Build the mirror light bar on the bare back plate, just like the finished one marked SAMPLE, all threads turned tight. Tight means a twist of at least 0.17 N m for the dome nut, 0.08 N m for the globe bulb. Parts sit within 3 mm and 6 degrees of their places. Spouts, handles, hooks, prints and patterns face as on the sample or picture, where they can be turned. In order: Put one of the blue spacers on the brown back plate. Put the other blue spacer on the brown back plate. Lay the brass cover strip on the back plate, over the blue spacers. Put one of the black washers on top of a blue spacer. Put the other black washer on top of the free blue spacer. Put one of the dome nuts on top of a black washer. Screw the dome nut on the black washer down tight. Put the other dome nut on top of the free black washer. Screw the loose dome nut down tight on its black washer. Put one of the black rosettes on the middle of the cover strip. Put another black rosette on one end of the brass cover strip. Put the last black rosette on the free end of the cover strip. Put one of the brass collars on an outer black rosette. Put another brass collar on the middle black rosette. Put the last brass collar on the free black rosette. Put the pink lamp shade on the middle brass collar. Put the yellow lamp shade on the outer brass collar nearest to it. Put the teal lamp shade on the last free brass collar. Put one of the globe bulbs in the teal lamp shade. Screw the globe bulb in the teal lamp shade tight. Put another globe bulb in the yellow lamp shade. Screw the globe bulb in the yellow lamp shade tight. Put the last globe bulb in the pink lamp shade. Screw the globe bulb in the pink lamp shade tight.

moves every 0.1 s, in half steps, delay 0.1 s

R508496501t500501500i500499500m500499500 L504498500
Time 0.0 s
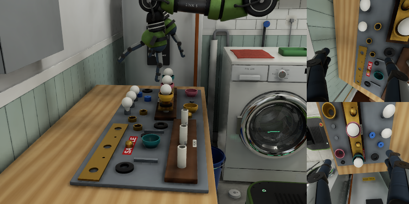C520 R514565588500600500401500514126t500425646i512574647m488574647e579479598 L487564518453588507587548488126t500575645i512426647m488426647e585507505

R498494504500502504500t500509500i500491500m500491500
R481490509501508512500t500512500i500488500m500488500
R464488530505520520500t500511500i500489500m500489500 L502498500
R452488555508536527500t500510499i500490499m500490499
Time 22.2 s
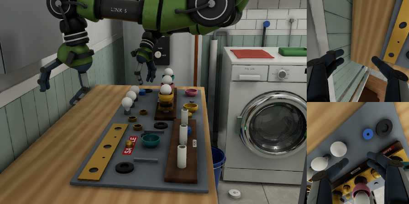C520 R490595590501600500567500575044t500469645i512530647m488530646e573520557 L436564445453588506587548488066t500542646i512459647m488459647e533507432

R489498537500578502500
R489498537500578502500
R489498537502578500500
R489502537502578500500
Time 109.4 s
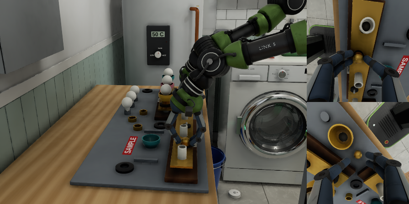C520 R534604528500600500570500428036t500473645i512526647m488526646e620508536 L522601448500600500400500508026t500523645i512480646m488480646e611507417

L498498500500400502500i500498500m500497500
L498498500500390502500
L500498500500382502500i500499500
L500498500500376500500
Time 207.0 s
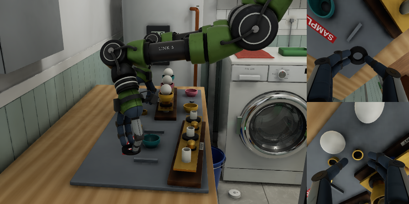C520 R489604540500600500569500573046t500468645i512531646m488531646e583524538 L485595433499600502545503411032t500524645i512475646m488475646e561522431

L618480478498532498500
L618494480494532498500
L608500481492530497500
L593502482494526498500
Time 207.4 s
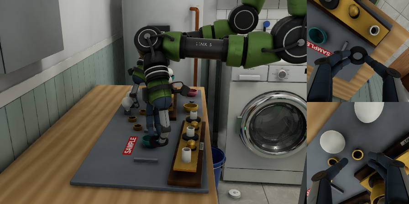C520 R489604540500600500569500573046t500468645i512531646m488531646e583524538 L505589430499600503528503404032t500524645i512475646m488475646e585528426

L571504487496520498500
L551506491498514500500
L528504496500508500500
hold
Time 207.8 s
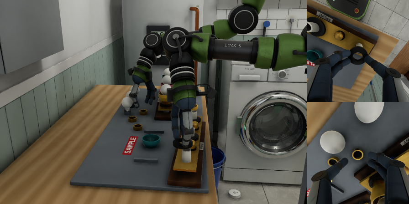C520 R489604540500600500569500573046t500468645i512531646m488531646e583524538 L519590427500600500515500401032t500524645i512475646m488475646e600529423

hold
hold
L502502498
L502506498498500500500
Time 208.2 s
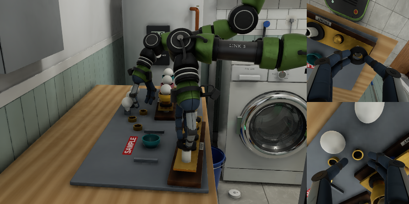C520 R489604540500600500569500573046t500468645i512531646m488531646e583524538 L520590427500600500513500401032t500524645i512475646m488475646e601529422

L502514498
L500518500
L500520500
L502520500
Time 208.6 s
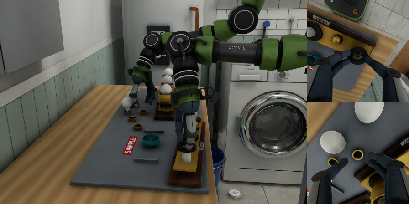C520 R489604540500600500569500573046t500468645i512531646m488531646e583524538 L520592427500600499513499401032t500524645i512475646m488475646e601529422

L502526500
L502532498
L502534498
L502530500
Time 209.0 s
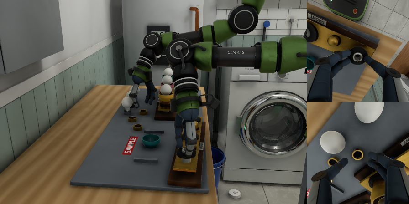C520 R489604540500600500569500573046t500468645i512531646m488531646e583524538 L520597427500600499513499401032t500524645i512475646m488475646e600529422

L502518500
L500508500
hold
hold
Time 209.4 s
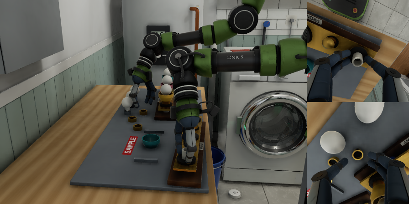C520 R489604540500600500569500573046t500468645i512531646m488531646e583524538 L520601427500600499513499401032t500524644i512475646m488475646e600529423

R502508498t500501500 Lt500492498
R500520498i500499500 Lt500496499i500504499m500504499
R500530498 Lt500503500i500499500m500499500
R502534498 Lt500507501i500495500m500495500
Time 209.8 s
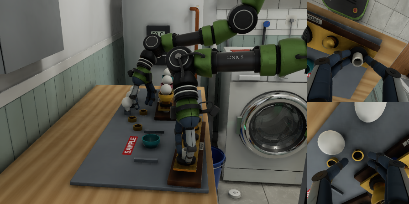C520 R489607540500600500569500573046t500468645i512531646m488531646e582524538 L520601427500600500513500401032t500524645i512475646m488475646e600529423

R502530498 Lt500509501i500494500m500494500
R502524500 Lt500507501
R502512500 Lt500503500
hold
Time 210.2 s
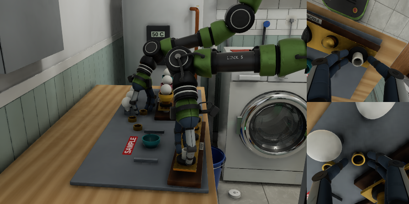C520 R488612539500600500569500573045t500469645i512531646m488531646e580523538 L520601427500600499513499401046t500532646i512469646m488469646e599529423

R502500500
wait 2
Rt500504500i500496500m500496500
Rt500505500m500495500
Rt500505500i500496500
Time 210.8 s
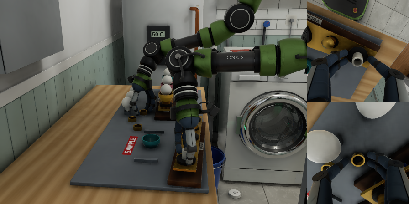C520 R489613540500600500569500573042t500470645i512529646m488529646e579523539 L520601427500600499513499401047t500532645i512469646m488469646e599529423

Rt500505500i500496500m500495500
Rt500505500i500496500m500495500
Rt500505500i500496500m500495500
Rt500505500i500496500m500495500
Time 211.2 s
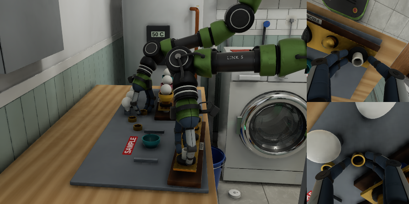C520 R489612540500600500569500573031t500476645i512524646m488524646e579523539 L520601427500600499513499401047t500532645i512469646m488469646e599529423

Rt500505500i500496500m500495500
Rt500499500i500496500m500501500
Rt500502499i500500501m500499499
Rt500506498i500498499m500496499
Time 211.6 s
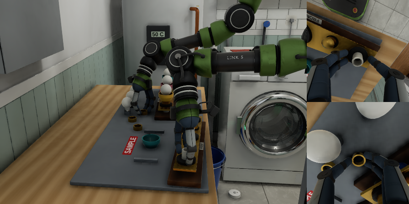C520 R489612540500600500569500573027t500478646i512522647m488522647e579523539 L520601427500600499513499401047t500532645i512469646m488469646e599529423

Rt500511496i500495498m500492498
R502496498t500509497m500493498 L502496500
R502482500t500507498 L502484500
R502464500m500493498 L498466498500506502500
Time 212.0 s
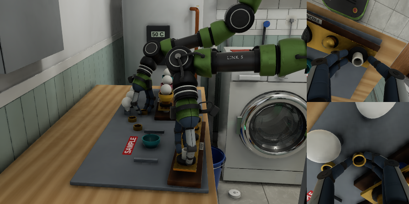C520 R489612539500600500569500573025t500480645i512522646m488522647e579523538 L520601427500600499513499401047t500532645i512469646m488469646e599529423

R502438500 L490444493500520502500
R502418498 L481430489500536500500
R505402490 L471426484500552500500
R507398478 L463428481500564500500
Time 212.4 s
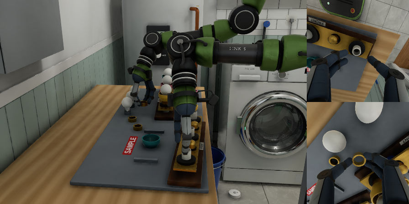C520 R489601539500600500569500573025t500480645i512522646m488522647e583524538 L517591425500600500498500400047t500532645i512469646m488469646e601529422

R520426445t500509497i500494498m500492498 L459430479500572500500
R528462412i500493498m500491498 L459432479500574500500
R537490390t500510497 L463440479500568500500
R542498385m500491497 L469448482498558500500
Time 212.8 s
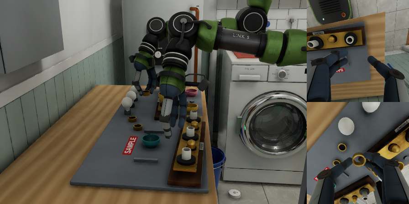C520 R492589528500600501569500573024t500480645i512521646m488522647e589526535 L510579422500600500456500410047t500532645i512469646m488469646e602528422

R554502389 L477464486498544500500
R567502398i500492498 L485478491500530502500
R584502415 L492490495500518502500
R597502428
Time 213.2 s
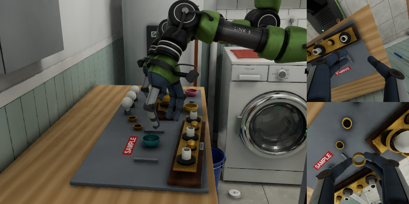C520 R502589509500600501569499573024t500480645i512521646m488521646e598528532 L505573419500600500434500425047t500532645i512469646m488469646e602529423

R608502445 L502498500500502500500
R613502458
R606502469498502500500
R592502474
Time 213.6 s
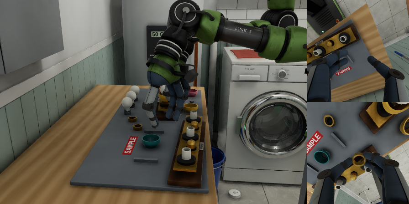C520 R521590499500600501569500573024t500480645i512521646m488521646e614529534 L505572419500600500432500426047t500532645i512469646m488469646e602528423

R569504483
R549506487
R528504494
R512502497
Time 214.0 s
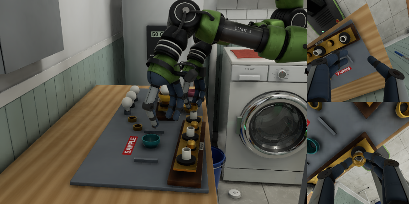C520 R533591495500600500569500572024t500480645i512521646m488521646e625527539 L505572419500600500432500426047t500532645i512469646m488469646e602529423

hold
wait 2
R502498500
L504498502
hold
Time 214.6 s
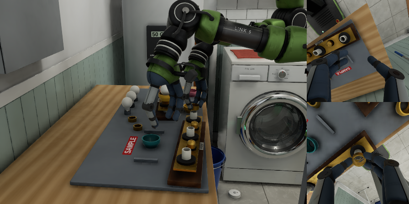C520 R534591495500600500569500572024t500480645i512521646m488521646e626527539 L505572419500600500432500426047t500532645i512469646m488469646e602529423

hold
hold
R500502498
R500508498
R500514498
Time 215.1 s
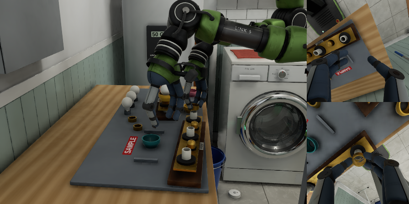C520 R534591495500600500569500572024t500480645i512521646m488521646e626527539 L505572420500600500432500426047t500532645i512469646m488469646e602528423

R500518500
R500522500
R502524500
R502528500
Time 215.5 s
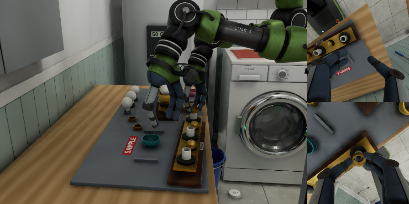C520 R533595495500600500569500572024t500480645i512521646m488521646e625527539 L505572420500600500432500426047t500532645i512469646m488469646e602528423

R502530500
R502520500
hold
hold
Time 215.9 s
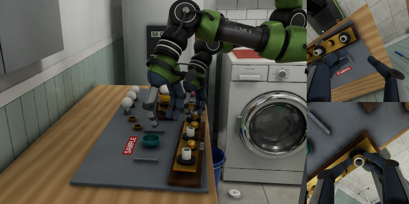C520 R533600495500600500569500572024t500480645i512521646m488521646e625528538 L505572420500600500432500426047t500532645i512469646m488469646e602529423

hold
hold
R502500500
Rt500507498i500494498m500493498
Rt500502499i500498499m500498499
